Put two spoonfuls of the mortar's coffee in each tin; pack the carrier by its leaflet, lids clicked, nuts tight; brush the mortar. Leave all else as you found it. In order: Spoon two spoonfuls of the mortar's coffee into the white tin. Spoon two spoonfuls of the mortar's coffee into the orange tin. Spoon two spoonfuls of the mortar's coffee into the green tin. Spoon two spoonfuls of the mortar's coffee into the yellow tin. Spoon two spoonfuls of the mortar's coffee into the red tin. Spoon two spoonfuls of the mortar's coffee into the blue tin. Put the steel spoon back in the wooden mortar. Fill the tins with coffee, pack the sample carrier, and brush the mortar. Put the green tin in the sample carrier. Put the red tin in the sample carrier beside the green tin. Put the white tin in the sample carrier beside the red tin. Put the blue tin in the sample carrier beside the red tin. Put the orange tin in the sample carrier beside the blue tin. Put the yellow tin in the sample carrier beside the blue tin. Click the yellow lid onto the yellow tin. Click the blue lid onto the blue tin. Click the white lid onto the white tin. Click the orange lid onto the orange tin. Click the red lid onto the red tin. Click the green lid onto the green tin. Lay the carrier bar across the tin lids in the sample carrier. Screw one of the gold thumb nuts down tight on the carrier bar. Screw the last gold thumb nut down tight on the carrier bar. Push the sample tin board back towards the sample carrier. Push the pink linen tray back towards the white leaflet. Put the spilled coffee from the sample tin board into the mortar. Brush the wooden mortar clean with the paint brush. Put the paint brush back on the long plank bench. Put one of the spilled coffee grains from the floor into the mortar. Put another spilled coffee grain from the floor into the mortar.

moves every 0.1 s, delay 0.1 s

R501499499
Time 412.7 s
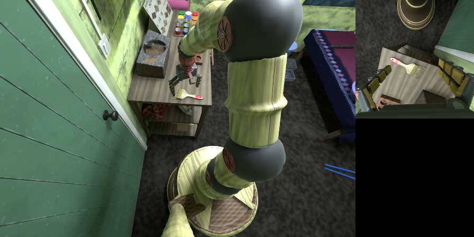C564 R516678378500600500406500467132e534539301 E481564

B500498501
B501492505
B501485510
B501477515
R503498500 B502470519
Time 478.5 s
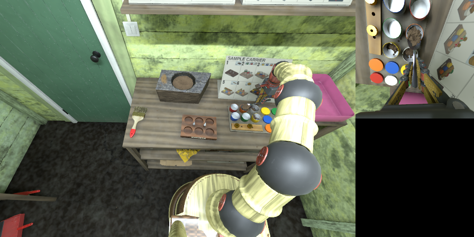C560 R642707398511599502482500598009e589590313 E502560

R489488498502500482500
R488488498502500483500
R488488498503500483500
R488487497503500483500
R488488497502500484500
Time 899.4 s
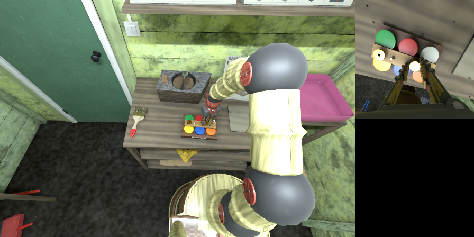C560 R550712362500600500596500528031e551556302 E502560

hold
R500499500500495500500
R500499500500477500500
R500499499500457500500
R500498498500447500500
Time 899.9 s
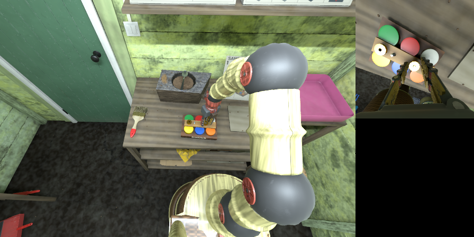C560 R550712362500600500586500550038e551556302 E502560

R501498498500446500500
R501498498500446500500
R501499498500446500500
R501499499500446500500
R501499499500446500500
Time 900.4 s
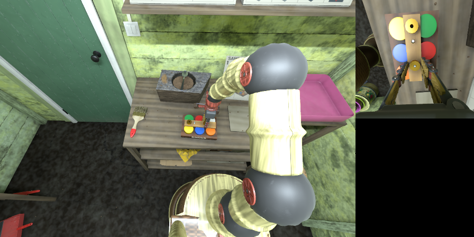C560 R550712362500600500501500600038e551556302 E502560

R501498499500446500500
R501498498500446501500
R501498498500446501500
R501498499500446500500
R501498499500446500500
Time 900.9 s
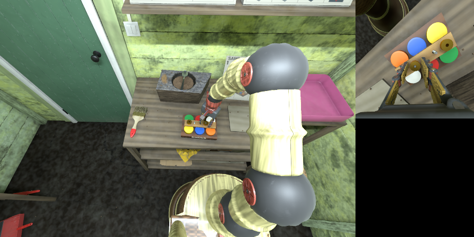C560 R550712361500600500415500553038e551556302 E502560

R501499499500446500500
R502499499501446500500
R502499499501446500500
R502498499500446500500
R501498500500446500500
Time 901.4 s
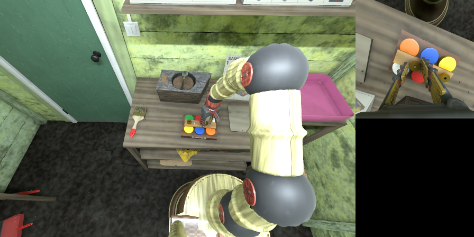C560 R550712361500600500411500455038e551556302 E502560

R501498500500446500500
R501499499500446500500
R501499499500446500500
R501498499501446500500
R500498500501446500500
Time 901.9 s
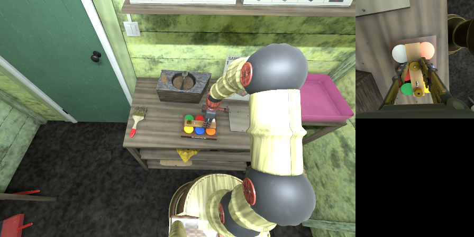C560 R550712362500600500503500400038e551556302 E502560

R500498499500446500500
R501499499500446500500
R501499500500446500500
R501499499500446500500
R500498499500449500500
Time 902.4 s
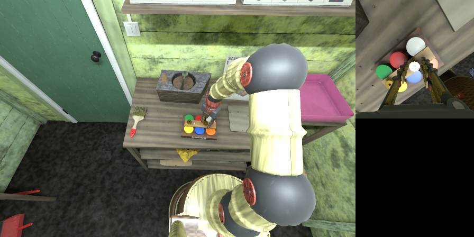C560 R550712362500600500582500442038e551556302 E502560

R500498499500468501500
hold
R501499499500499500500
hold
R501498499
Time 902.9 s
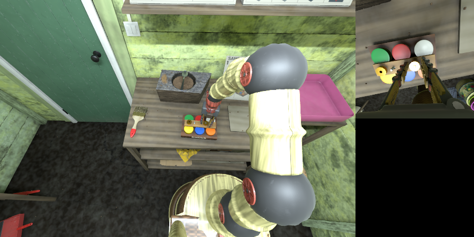C560 R550712362500600500597500477038e551556302 E502560

hold
hold
R501499499500500500482
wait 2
Re499495510
Re499495510
hold
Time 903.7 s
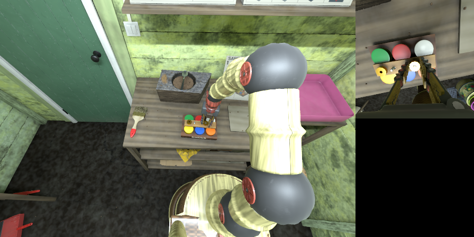C560 R550712362500600500597500477030e551555304 E502560

hold
hold
R502498498500512500500
R502498498500534500500
R502498498500550500500
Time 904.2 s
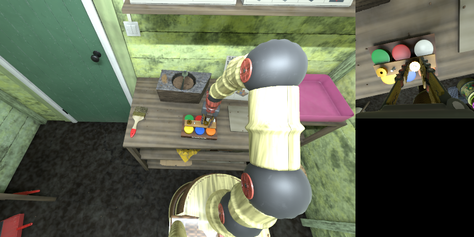C560 R550712362500600500596500471029e551555304 E502560

R502498498500555500500
R502498498500555500500
R502498498500555500500
R501498498500555500500
R501498498500555500500
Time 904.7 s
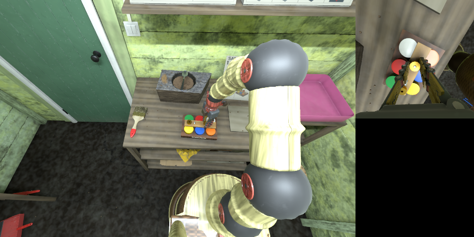C560 R550712362500600500518500402029e551555303 E502560

R501498498500554500500
R501498498500554500500
R501498498500554500500
R501498499500554500500
R501498499500554500500
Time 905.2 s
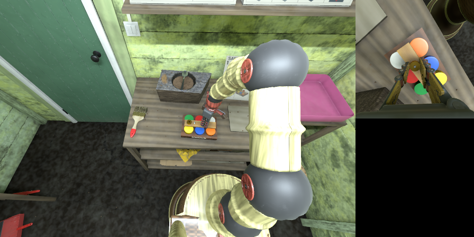C560 R550712361500600500425500434029e551555303 E502560

R501498499500554500500
R501498499500555500500
R501498499500555500500
R501497500500554500500
R501497500500554500500
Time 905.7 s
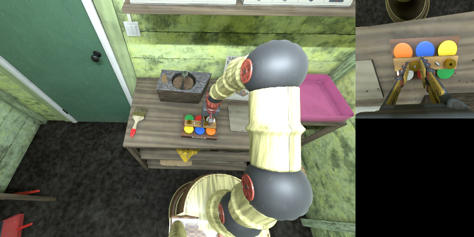C560 R550712361500600500405500530029e551555303 E502560

R501497500500554500500
R501497500500554500500
R501497500500554500500
R502497500500554500500
R502497500500555500500
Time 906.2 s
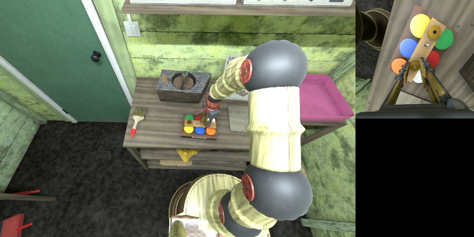C560 R550712361500600500476500597029e551555303 E502560

R502497500500555500500
R502497500500554500500
R502497500500554500500
R502497499500554500500
R502497499500554500500
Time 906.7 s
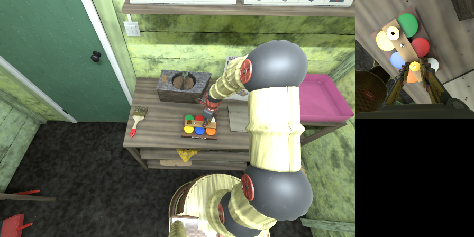C560 R550712362500600500571500570029e551555303 E502560

R502497499500542500500
R502497499500520500500
hold
hold
R502497499500500500510
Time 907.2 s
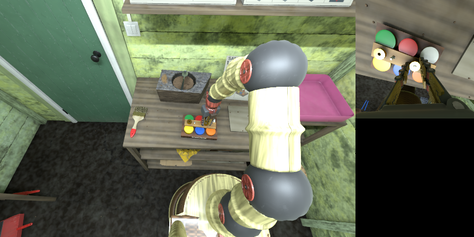C560 R550712362500600500596500529029e551555303 E502560

R502497499500500500508
hold
hold
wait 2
R500499499500496500500
R500499499500477500500
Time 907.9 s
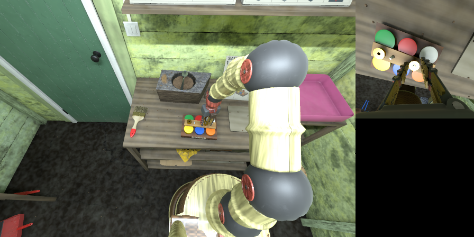C560 R550712362500600500596500529038e551555304 E502560

R500498499500457500500
R501498499500448500500
R501498499500446500500
R501499498500446500500
R501499498500447500500
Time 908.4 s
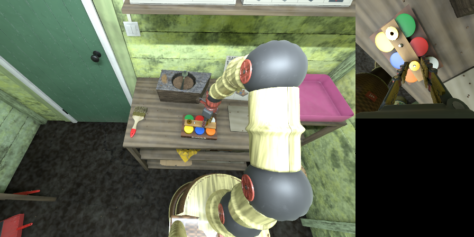C560 R550712362500600500542500591038e551555303 E502560

R501498498500447500500
R501498499500446501500
R501498499500446501500
R501499499500446500500
R501499499500446500500
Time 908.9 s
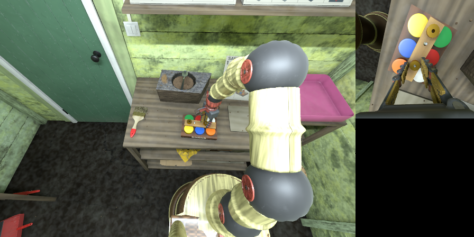C560 R550712362500600500445500583038e551555303 E502560

R501499498500446500500
R502498498500447500500
R502498499501447500500
R501498500501446500500
R501499499500446500500
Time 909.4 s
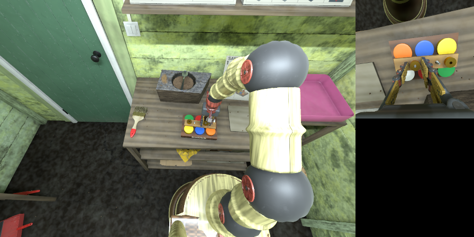C560 R550712361500600500400500507038e551555303 E502560

R501499499500446500500
R501499499500446500500
R501498499500447500500
R501498499500447500500
R501498500501446500500
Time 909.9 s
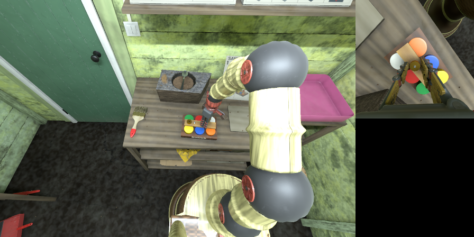C560 R550712361500600499451500413038e551555303 E502560

R501498500501446500500
R501498499500446500500
R501499499500446500500
R501499500500447500500
R500499500500447500500
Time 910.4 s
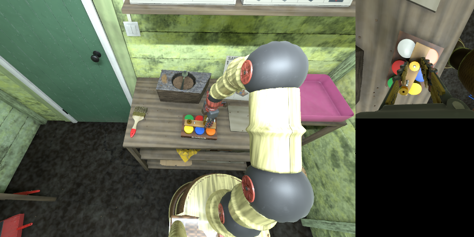C560 R550712362500600500549500413038e551555303 E502560

R500498499500446500500
R500498499501450501500
R501498499501469501500
R501498499500489500500
hold
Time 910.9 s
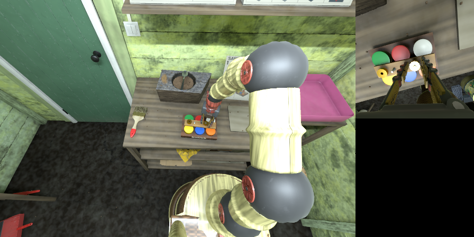C560 R550712362500600500596500472038e551555303 E502560

hold
R501499499500501500482
hold
hold
hold
hold
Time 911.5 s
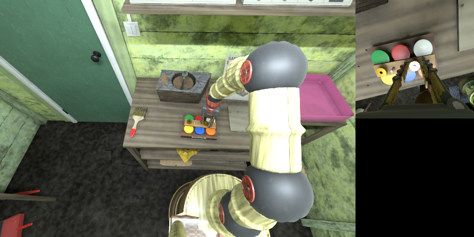C560 R550712362500600500596500473037e551555303 E502560

hold
hold
hold
R502498499500503500500
R502498499500523500500
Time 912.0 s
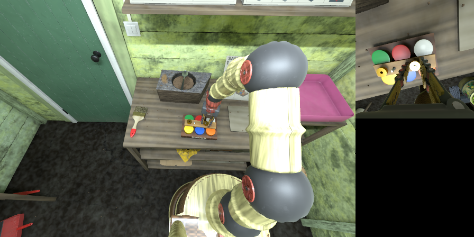C560 R550712362500600500596500472029e551555303 E502560

R502498499500544500500
R502498498500553500500
R502498498500555500500
R502498498500556500500
R502498498500556500500
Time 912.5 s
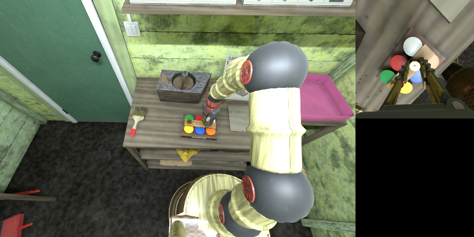C560 R550712362500600500543500410029e551555303 E502560

R502498498500556500500
R501498498500556500500
R501498498500555500500
R501498498500555500500
R501498498500555500500
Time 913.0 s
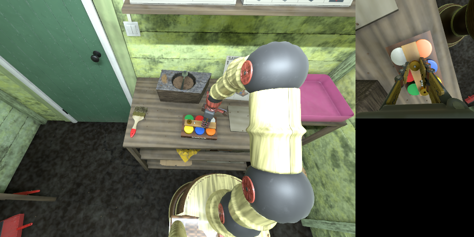C560 R550712361500600500452500412029e551555303 E502560

R501498499500555500500
R501498499500555500500
R501498499500555500500
R501498499500555501500
R501498499500555501500
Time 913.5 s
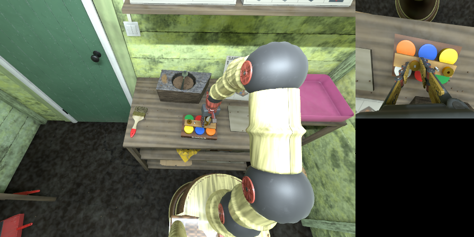C560 R550712361500600500400500508029e551555303 E502560

R501498499500555500500
R501497500500555500500
R501497500500555500500
R501497500500555500500
R501497500500555500500
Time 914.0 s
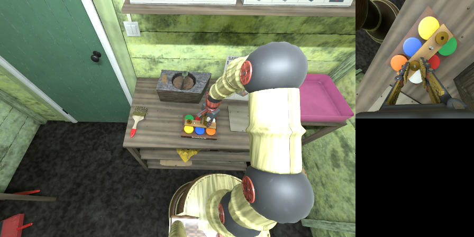C560 R550712361500600500457500590029e551555303 E502560

R502497500500555500500
R502497500500555500500
R502497500500556500500
R501497500500556500500
R501498500500552500500
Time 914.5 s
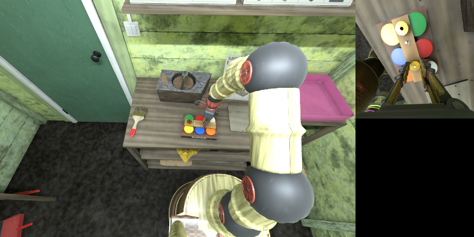C560 R550712362500600500555500583030e551555303 E502560

R502498499500534500500
hold
R501498500500503500500
hold
hold
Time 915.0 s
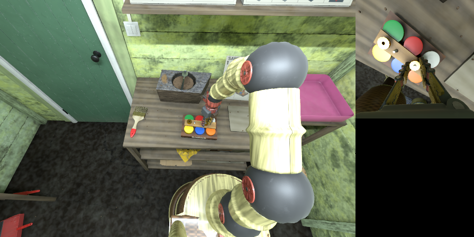C560 R550712362500600500583500556029e551555303 E502560

R501498500500515500500
R502498500500527500500
R502498499500521500500
hold
hold
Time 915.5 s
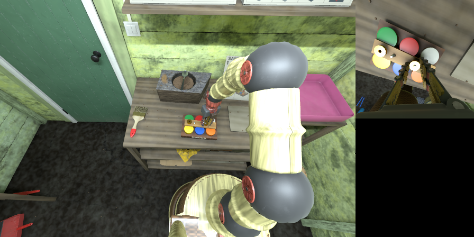C560 R550712362500600500595500532030e551555303 E502560

hold
R501498500500500500512
hold
hold
hold
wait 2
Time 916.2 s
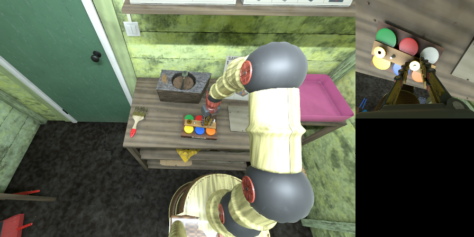C560 R550712362500600500595500532037e551555303 E502560

hold
hold
R501495499
R501489499
R497483499500497500500
R491479499500492500500
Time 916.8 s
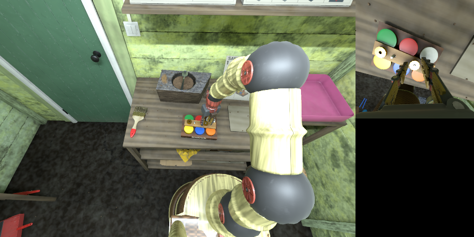C560 R550710362500600500595500532041e551554302 E502560

R478481500500483500500
R463487501500471500500
R455492503500464500500
R456493503500465500500
R466494501500471501500
